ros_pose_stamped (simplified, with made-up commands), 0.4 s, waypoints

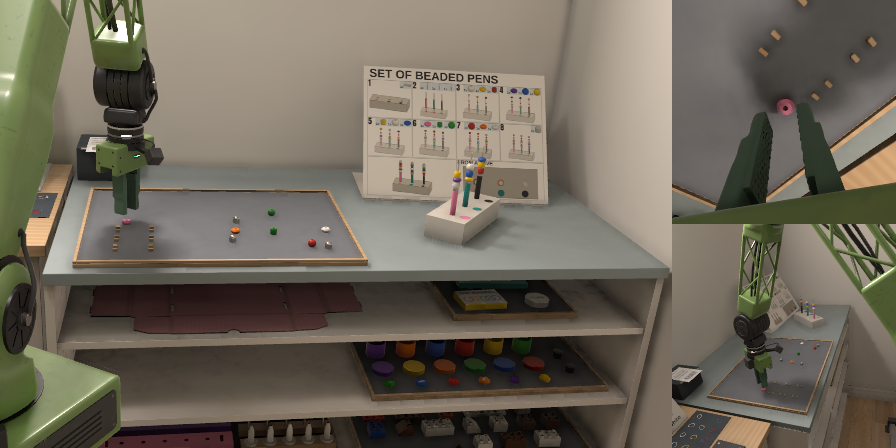R 631 207 31, 0 0 -100, -100 0 0, 24. Base. Camera -543 -702 579, 86 36 -35, 41 -91 8
pose: {position: {x: 0.6312, y: 0.2066, z: 0.0310}, orientation: {x: -0.708, y: 0.706, z: -0.001, w: 0.003}}
gripper: {position: 0.0240}
base: {forward: 0.0000, left: 0.0000, turn_left: 0.000}

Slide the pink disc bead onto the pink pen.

pose: {position: {x: 0.6299, y: 0.2059, z: 0.0062}, orientation: {x: -0.705, y: 0.709, z: -0.001, w: 0.002}}
base: {forward: 0.0000, left: -0.0001, turn_left: 0.000}
